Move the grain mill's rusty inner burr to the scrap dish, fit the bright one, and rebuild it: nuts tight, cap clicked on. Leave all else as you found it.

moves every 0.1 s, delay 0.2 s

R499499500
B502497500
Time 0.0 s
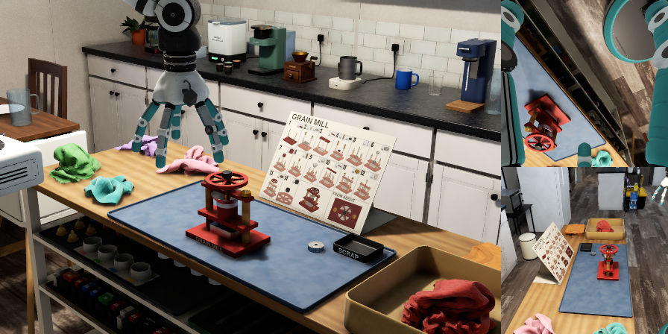C519 R469592545500600500422500562158t500410647i585472647m553573647r447573647l415472647e378486557

B508490500
B517481500
B526471500
B533463500
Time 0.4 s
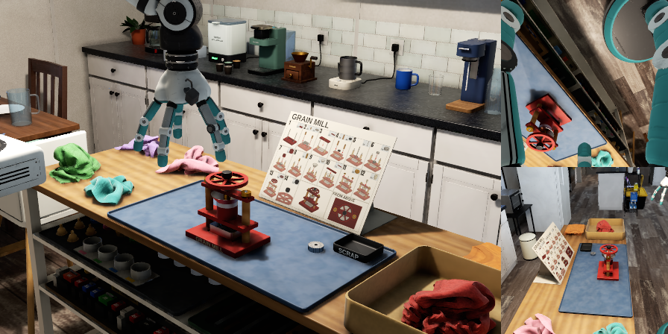C519 R472592545500600500422500562158t500410647i585472647m553573647r447573647l415472647e383486557

B537457500
B540454500
B542452500
R500500500 B542452500
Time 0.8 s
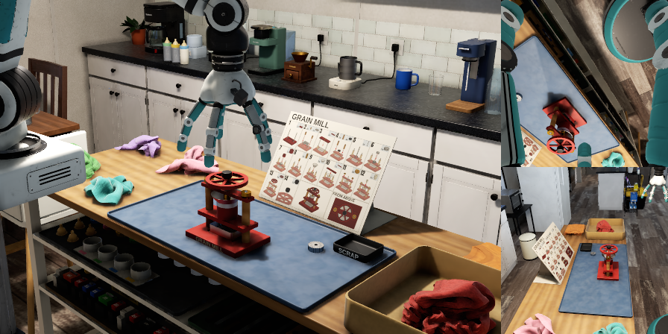C519 R494592546500600500422500562158t500410647i585472647m553573647r447573647l415472647e400486558

B540454500
B536459500
B530466500
B523474500
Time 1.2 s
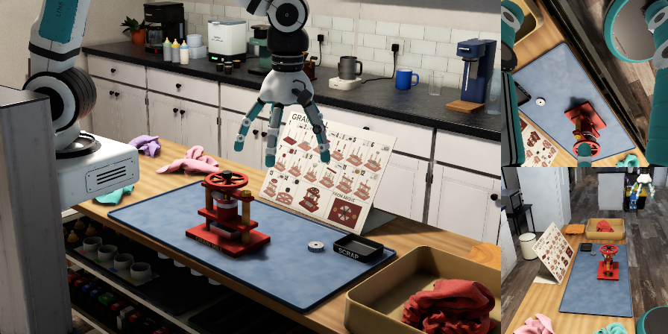C519 R524593547500600500422500562158t500410647i585472647m553573647r447573647l415472647e432486560

B515483500
B507492500
hold
hold
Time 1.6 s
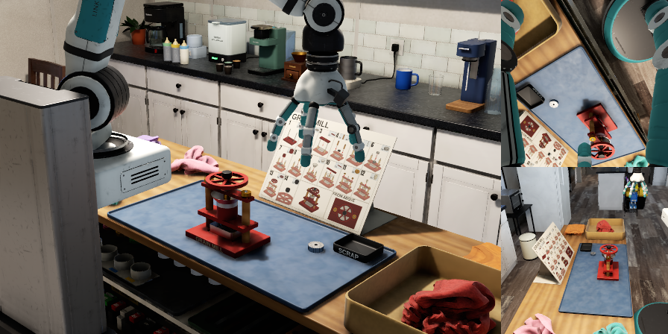C519 R534593548500600500422500562158t500410647i585472647m553573647r447573647l415472647e442486560

hold
hold
R496495509500501500500t500501500i499500500m499499500r501499500l501501500
R491491520500503500500t500505500i495502500m497496500r503496500l505502500
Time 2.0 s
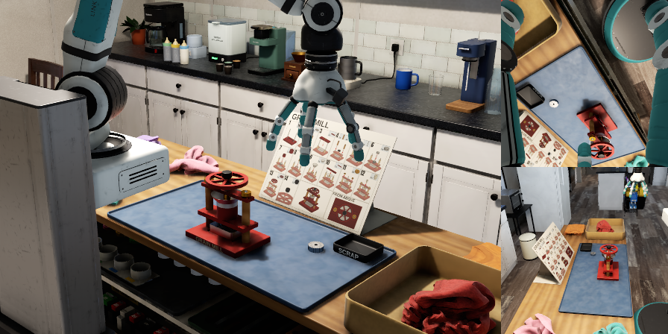C519 R534592548500600500422500562158t500410647i585472647m553573647r447573647l415472647e443486560

R484494533500506500500t500508500i492503500m495494500r505494500l507502500
R480501543500508500500t500510500i491503500m495492500r505492500l509503500
R478507548500509500500t500510500i491503500m494492500r506492500l509503500
R478510548501510500500t500507500i491503500m494492500r506492500l510503500
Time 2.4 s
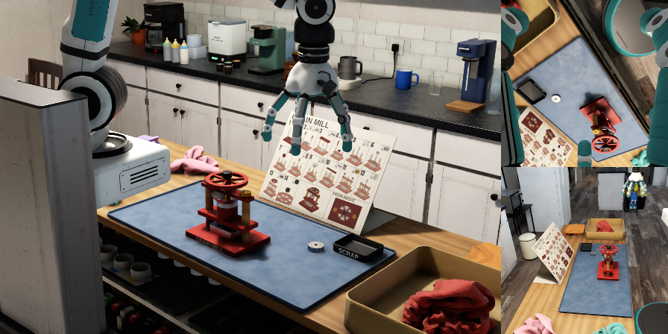C519 R528591561500600499427500568147t500419647i577475647m548566647r452566647l423475647e436485563

R479512547501511500500t500506500i490503500m494492500r506492500l510503500
R479513547501512500500t500505500i490503500m494491500r506491500l510503500
R479513546501513500500t500506500i490503500m494491500r506491500l510503500
R479514546501513500500t500507500i490503500m494491500r506491500l510503500
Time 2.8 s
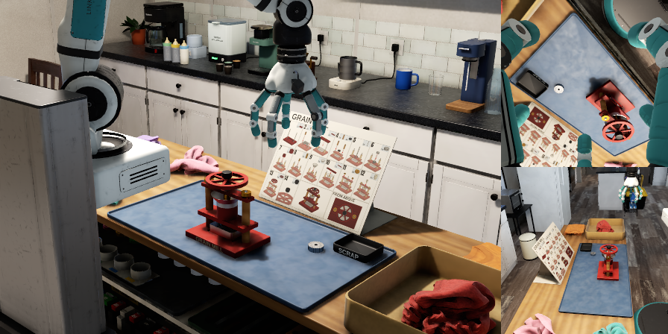C519 R521595579500600499437501578126t500427647i567478647m541557647r459557647l433478647e432484564

R479514546501513501500t500508500i491503500m494492500r506492500l509503500
R479515546501514501500t500508500i496501500m497497500r503497500l504501500
R480515546501514500500t500508500i496501500m498497500r502497500l504501500
R480516546501514500500t500498500m498498500r502498500
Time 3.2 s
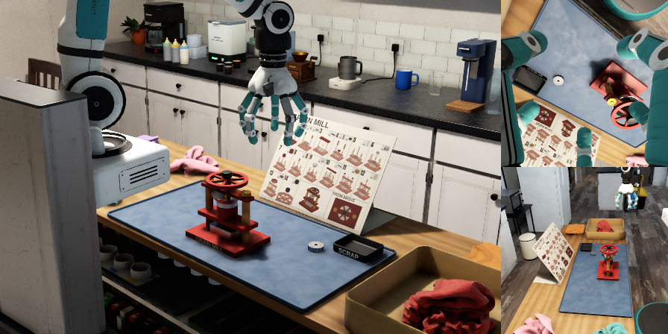C519 R511602602500600499456501590102t500438647i555482647m534546647r466546647l445482647e433484567

R480516546501514500500t500502500i490503499m494492499r506492499l510503499
R480516546501514500500i499501500m500499500r500499500l501500500
R480516546501514500500t500504500
R480517545501513501500t500500499i502500500m501502500r499502500l498500500
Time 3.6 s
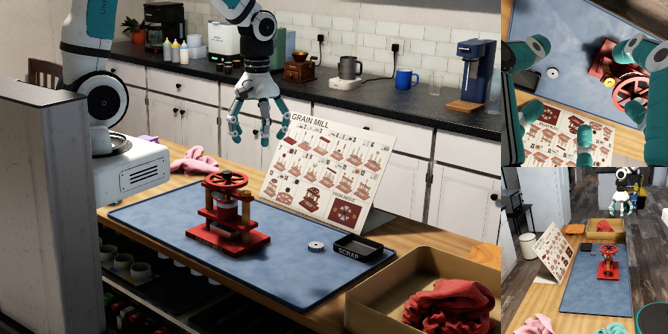C519 R503608619500600499473501596093t500440647i549484647m530542647r470542647l451484647e436485571

R480517545501513501500t500503500i502499500m501502500r499502500l498500500
R480518545501512500500
R480520544501511500500t500502500
R481522543501510500500
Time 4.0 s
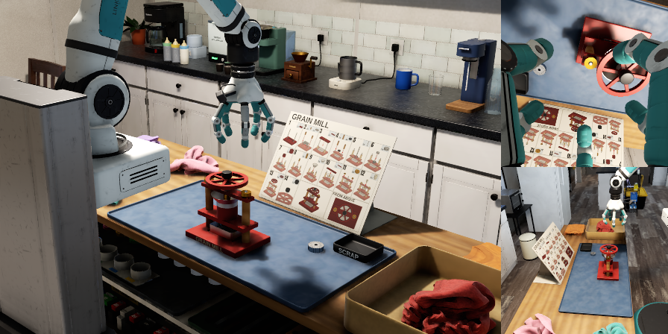C519 R495616639500600499493501600095t500443647i552483647m532544647r468544647l448483647e441488581

R483526540501510500500
R485528536501508500500
R489527525501506500500
R494523513501504500500
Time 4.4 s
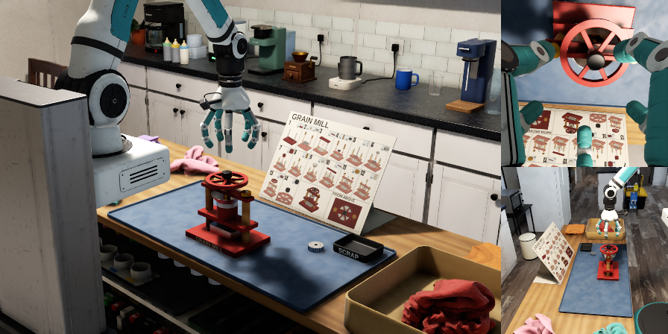C519 R486628660500600499509501600095t500444647i552483647m532545647r468545647l448483647e446495598

R498513504
hold
hold
R501499498
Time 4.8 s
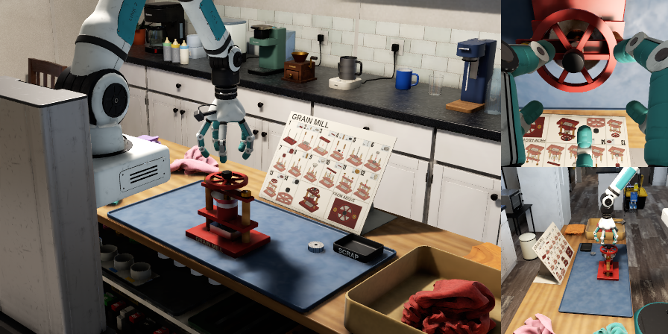C519 R485634664500600499513501599095t500444647i552483647m532545647r468545647l448483647e448498604

hold
R501499498
R501499497
hold
hold
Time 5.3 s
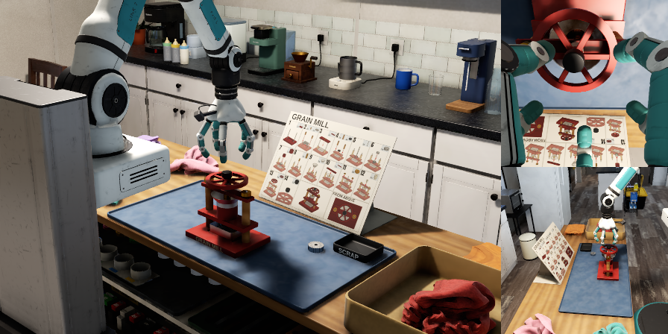C519 R485634664500600500512500599095t500444647i552483647m532545647r468545647l448483647e448498603

hold
R500500497t500504500i497501500m498497500r502497500l503501500
R500501494t500507500i493502500m496494500r504494500l507502500
R501502492t500510500i490503500m494492500r506492500l510503500
R501503491t500510500i489504500m493491500r507491500l511503500
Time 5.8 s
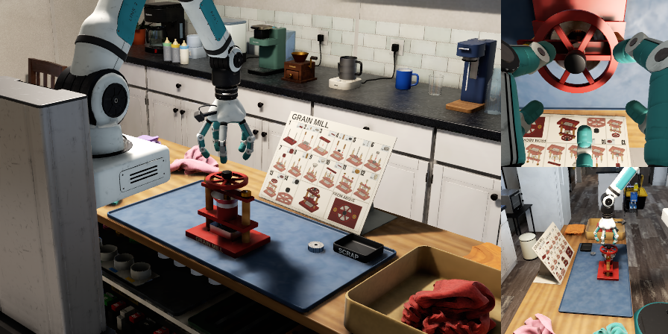C519 R485634662500600500512500599089t500448647i550484647m531542647r469542647l450484647e448498603

R500505490t500511500i489504500m493491500r507491500l511504500
R500508490501501500500t500511500i489504500m493490500r507491500l511504500
R501510493t500511500i489504500m493490500r507491500l511504500
R501511496t500503499i495502498m497496498r503496498l505501498
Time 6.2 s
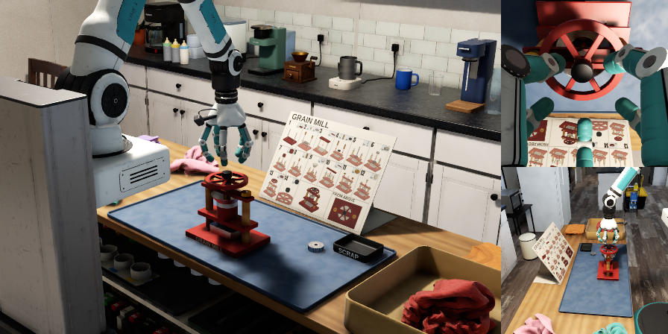C519 R485637659500600500513500599062t500462647i537488647m523532647r477532647l463488647e448497602

R500512498t500510496i486505494m491488494r509488494l514504494
R500511499t500503500i497501500m498498500r501498500l503501500
R500510499t500503499i496501499m498496499r502496499l504501499
R500508499t500509497i487504495m492489495r508489495l513504495
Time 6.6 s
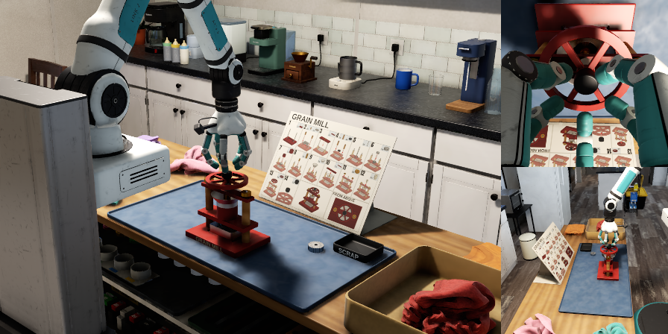C519 R485642659500600500513500599039t500471645i525492644m515521644r484522644l475492644e450500605

R500506499t500498501i502499501m502502501r498502501l498499501
R500505498t500504500i495501499m497496499r503496499l505502499
R500504498t500495503i509497504m505507504r495507504l491497504
R500503498
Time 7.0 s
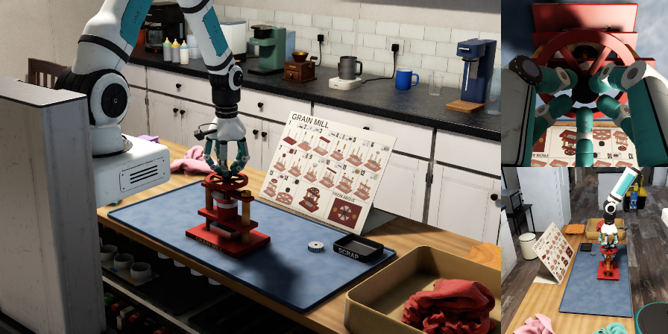C519 R485646659500600500513500599034t500473645i522493644m514519644r486520644l478493644e451501607

R500503499
R500503499m502503501
hold
hold
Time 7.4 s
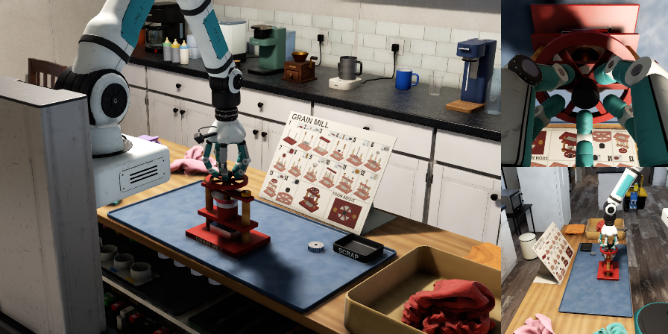C519 R485647659500600500513500599043t500471647i528491646m517523646r483524646l472491646e452502608

Rt500502500i499500500m499499500r501499500l501501500
Rt500505500i496501500m497496500r503496500l504502500
Rt500505500
Rt500505500i496502500m497496500r503496500l504501500
Rt500505500i496502500m497496500r503496500l504501500
Rt500505500i496501500m497496500r503496500l504501500
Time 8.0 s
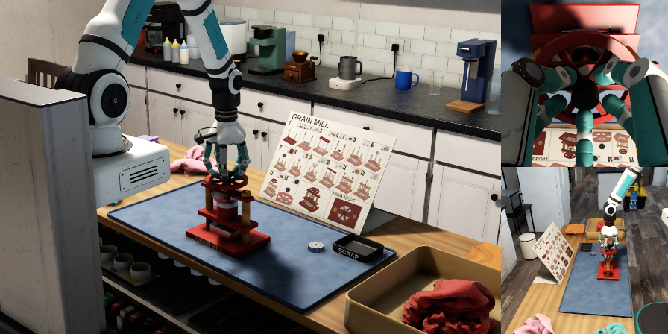C519 R485647659500600500513500599035t500475647i525492646m515521647r485521646l475492646e452502608

Rt500505500i495501500m497496500r503496500l505501500
Rt500505500i495501500m497496500r503496500l505501500
Rt500500499i495502500m500499500r500499500l505502500
Ri500500499m500500499r500500499l505502500
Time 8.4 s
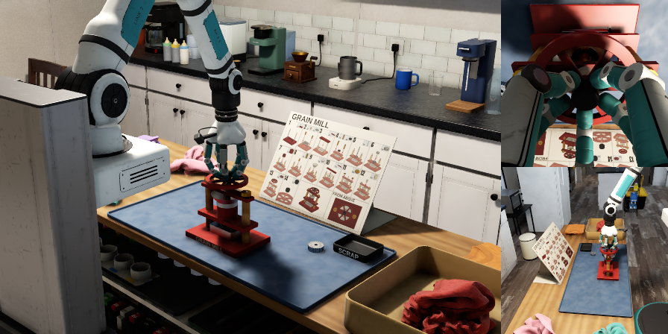C519 R485647659500600500513500599026t500480647i521493647m513518647r488517647l479493647e452502608

Rt500508497i493502496m495492496r505493496l506502497
Rt500516493i482506490m488483489r512484490l516505490
Rt500522488i473509482m482475481r517476482l525508481
Rt500522486i472510480m481474479r518476480l527509480
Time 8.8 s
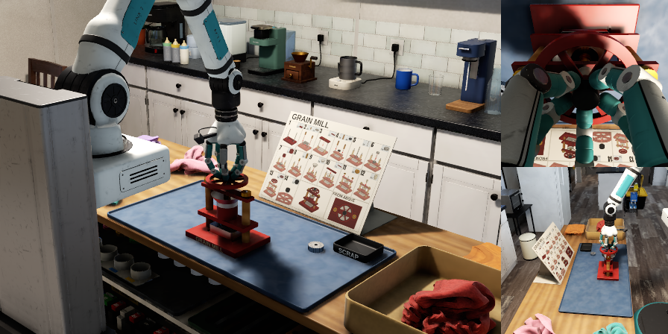C519 R485647659500600500513500599025t500480647i520493647m512517647r488516647l482494647e452502608

Rt500521487i473510481l526508482
R500494499l525507482
R500491499
R500489498
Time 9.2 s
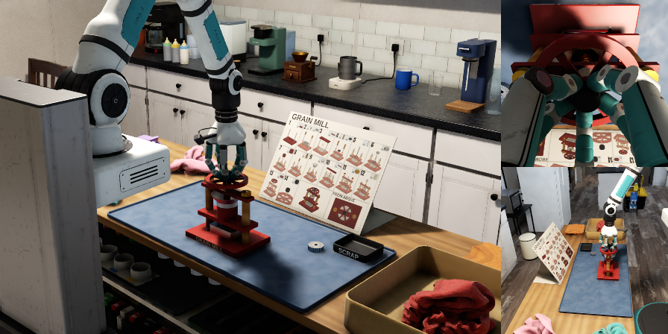C519 R485648659500600500513500599021t500483646i518494646m511516647r489515646l484495645e452502608

R500488498
R501486498
R501486498
R500490498
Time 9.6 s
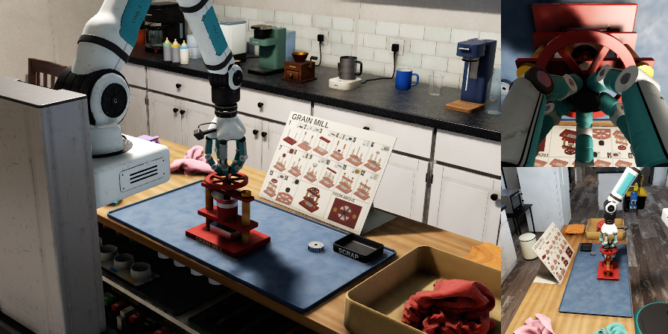C519 R485643659501600500513499599021t500483646i517494646m511516647r489515646l484495645e450500605

hold
R500499499
Ri474511482r519477481l526506483
R501498499
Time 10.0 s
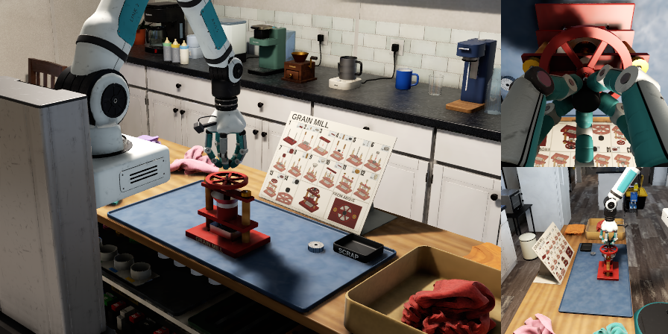C519 R485640658500600500513500599021t500483646i517494646m511516647r489515646l484495645e449499604

R504489499
R511482500
R525488502
R539501504
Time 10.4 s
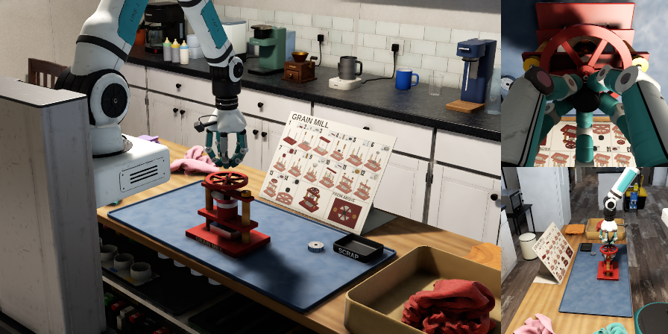C519 R486639659500600500513500599021t500483646i518494646m511516647r489515646l484495646e449498603

R546513505
R547520505
R545524504500500500500
R543526504i474512482l526506482
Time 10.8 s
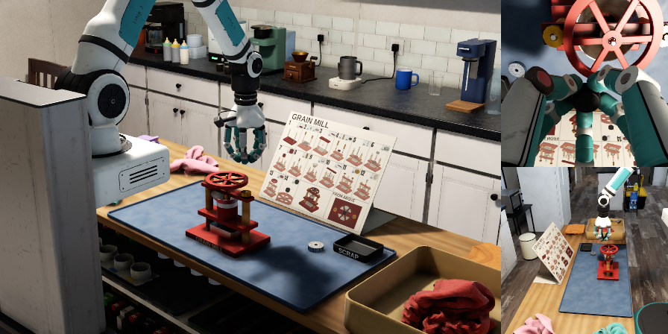C519 R500638661500600500513500599021t500483646i518494646m511516647r489515646l484495646e456502605

R541529504
R540531504
R536535503
R530540503
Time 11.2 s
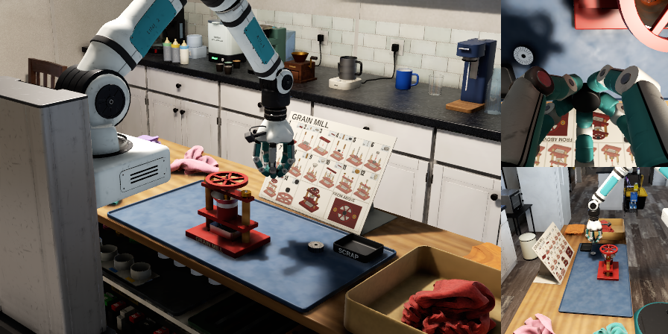C519 R519650663499600500513500599021t500483646i518494646m511516647r489515646l484495645e469514611

R523545502
R517547501
R511549501
R507548501
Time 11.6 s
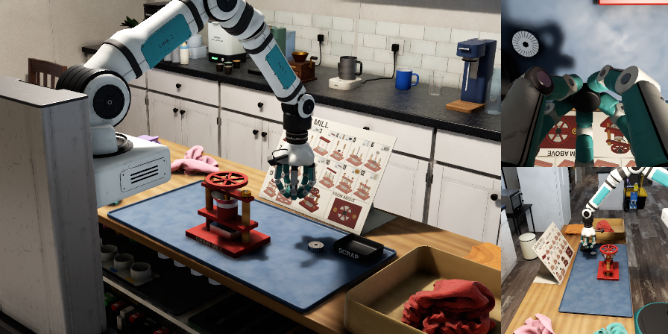C519 R532667664499600500513500599021t500483646i518494646m511516647r489515646l484495645e480531616

R504541500
R501532499
R500521499t500520488i475513482m481475479r520478481l526505482
R499513499t500515491i480509487m485480485r516483486l520504487
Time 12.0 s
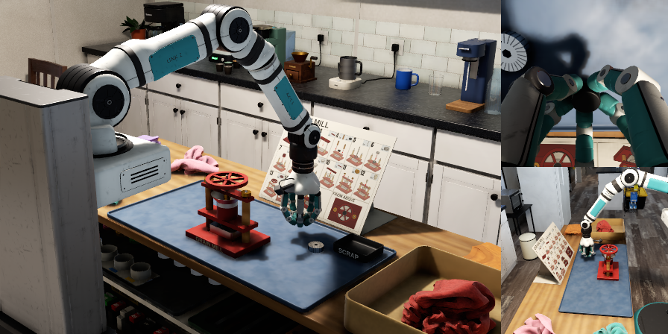C519 R536687665499600500513500599021t500483646i518494646m511516647r489515646l484495645e486548619

R500506499t500505497i493503496m495493496r506494496l507502496
Rt500499500i500499500m501500500r500500501l500501500
Rr500501500l499500500
Ri500500499m500500499
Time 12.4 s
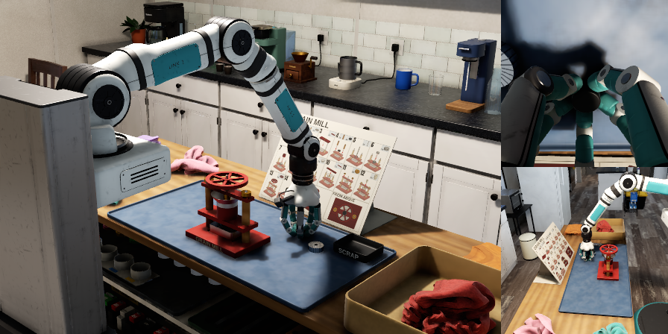C519 R536694665500600500513500599023t500482646i519493646m512516647r489516646l483495646e487553620

Rt500500499i500500499m500500499r500500499l500500499
Rt500498499i502500499m501502499r499502499l498499499
Rt500492500i506499500m503505500r496505500l493497500
Rt500490500i509498500m504507500r494508500l492497500
Rt500494500i506498501m503504500r497505500l494498501
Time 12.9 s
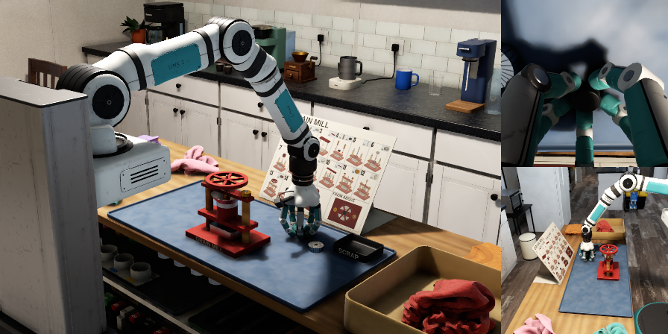C519 R536694665500600500513500599027t500480646i521493646m513518646r487517646l481494646e487553620

Rt500498500i502499501r499502500
hold
Rm500499500
hold
Ri499501500
hold
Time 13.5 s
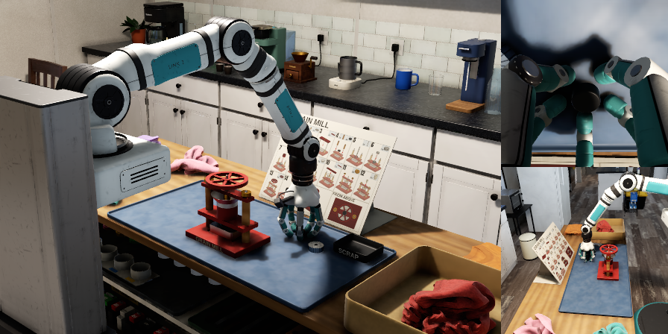C519 R536694665500600500513500599041t500472646i526492647m517523646r483523646l474492646e487553620

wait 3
R499499500
R498499500
hold
hold
R500499499i500499500
R500498499
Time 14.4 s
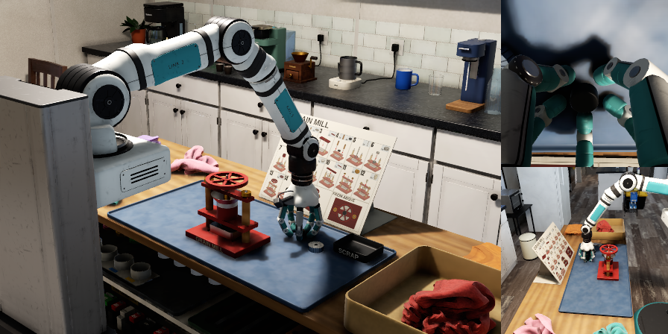C519 R536694665500600500513500599041t500472646i526492646m517523646r483523646l474492646e487553621

R500493499
R500486499
R500479499
R499473499t500498500i503500500m501502500r499502500l497499500
R499469499t500494500i506498500m503505500r497505500l494498500
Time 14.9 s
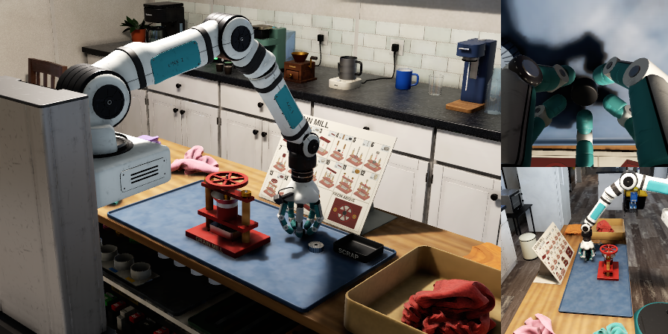C519 R536689665500600500513500599041t500472646i526491647m517523646r483523646l474492646e486549620

R498466499t500491500i509497500m505508500r495507500l491497500
R497465499t500490500i511497500m507509500r493508500l490497500
R496466499t500489500i511497500m507509500r493509500l489496500
R495466498t500489500i511497500m507509500r493509500l489496500
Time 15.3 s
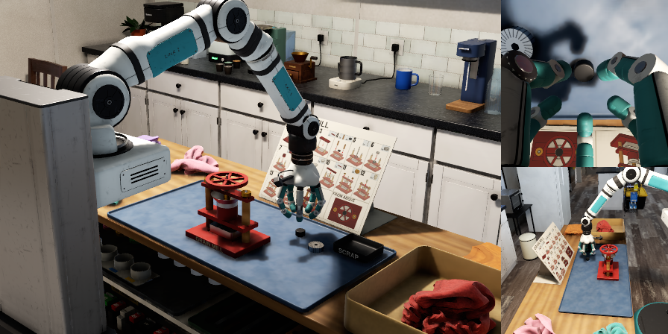C519 R536677665500600500513500599054t500464646i533489646m520528646r480528646l467489646e484541618

R494466498t500489500i511496500m507509500r493510500l489496500
R492466498t500489500i511496500m507510500r493510500l489497500
R490467498t500489500i511496500m507510500r493510500l489497500
R488468498t500489500i511496500m507510500r493509500l489496500
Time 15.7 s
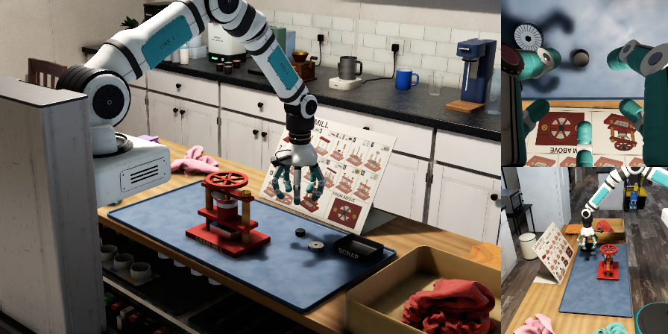C519 R533661664500600500513500599086t500449646i548484647m530541646r470541646l452484646e479527614

R485470497t500489500i511496500m507509500r493509500l489496500
R482471496t500489500i511497500m507509500r493509500l489496500
R479473496t500489500i511497500m507509500r493509500l489497500
R476476496t500492500i509497500m505508500r495508500l491497500
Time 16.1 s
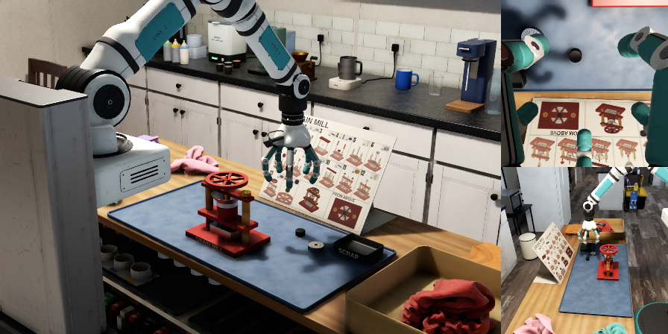C519 R528650664500600500513500599111t500436646i559480647m537551647r463551647l440480647e474519612

R474480496
R471484495t500498500
R469488495
R468491494
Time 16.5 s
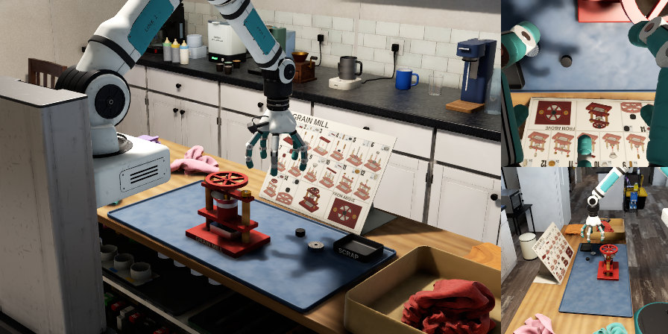C519 R517640663500600500513500599131t500427647i569477647m543559647r457559647l430477647e466510608

R467494494
R467496494
R467497495
R467500495
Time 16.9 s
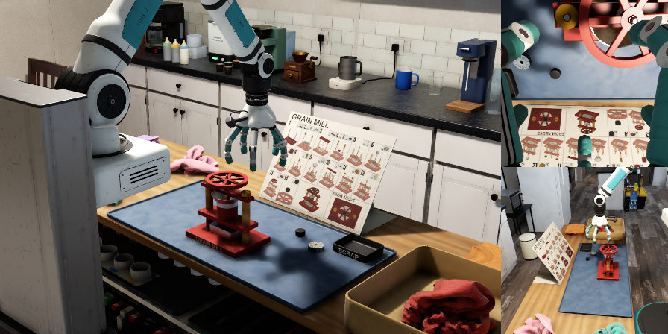C519 R503637661500600500513500599132t500426647i570477647m543560647r457560647l430477647e458503605

R469504494
R473508494
R479512496
R488513497
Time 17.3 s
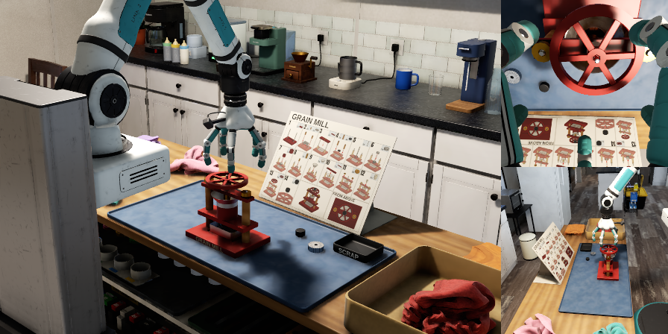C519 R489638659501600500513500599132t500426647i570477647m543560647r457560647l430477647e451499604

R494512498
R498506498
R500501498
hold
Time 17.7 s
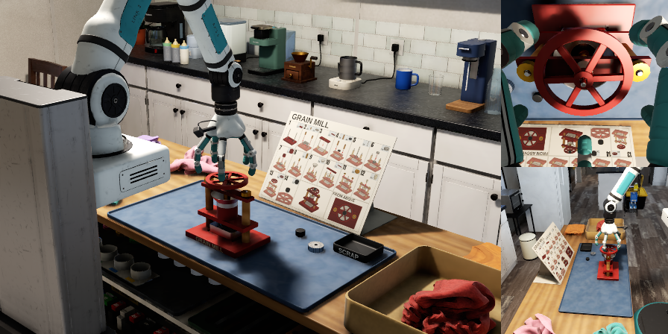C519 R485644659500600500513500599132t500426647i570477647m543560647r457560647l430477647e450500606

hold
hold
hold
R500508499
R500516499
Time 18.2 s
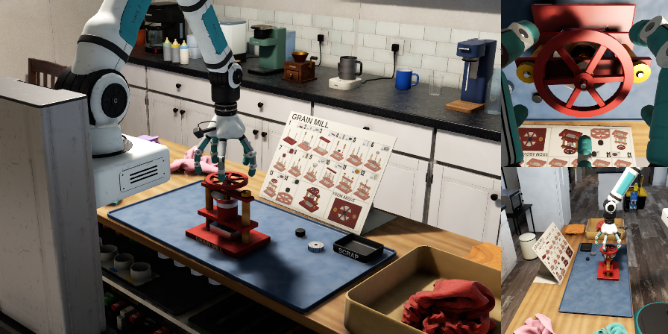C519 R485644659500600500513500599132t500426647i570477647m543560647r457560647l430477647e451500606

R501517499
R501512498
R500506498
hold
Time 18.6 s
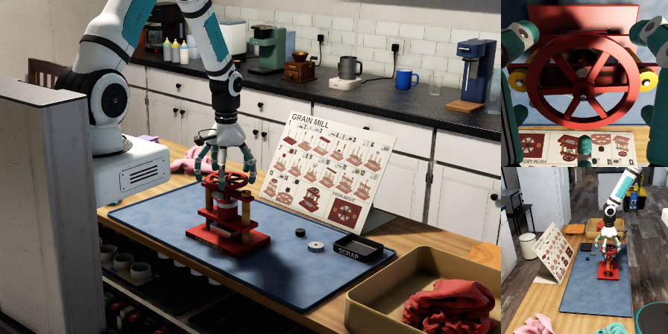C519 R485650659500600500513500599132t500426647i570477647m543560647r457560647l430477647e453504610

hold
Rt500504500i499500500m499499500r501498500l501501500
Rt500507500i496501500m497496500r503496500l504502500
Rr503496500
Rt500503500i496502500m497496500r503496500l505501500
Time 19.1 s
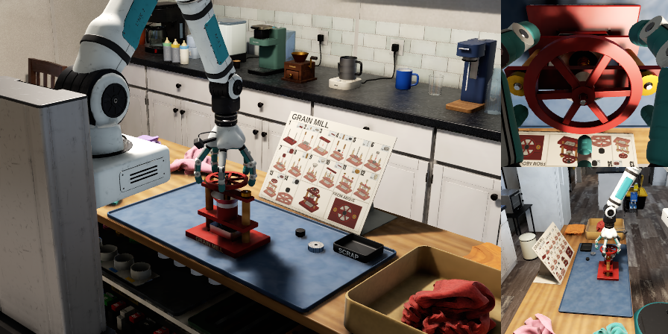C519 R485651659500600500513500599129t500428647i569477647m543559647r457559647l431477647e453504610

Ri496502500m497496500r503496500l505501500
Ri496502500m497496500r503496500l505501500
Rt500502500i496501500m497496500r503496500l505502500
Rt500503500i496501500m497496500r503496500l505502500
